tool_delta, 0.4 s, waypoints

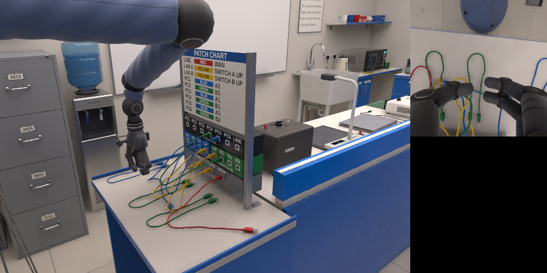R -267 535 1084, 1 100 0, -59 1 81, 18, tips 0 -21 158, 15 20 160, -15 20 160. Base. Camera 1464, -1 34 94, 100 2 0

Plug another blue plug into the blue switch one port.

R510523593499501495501t500499500i500501501m500500500 B500500500
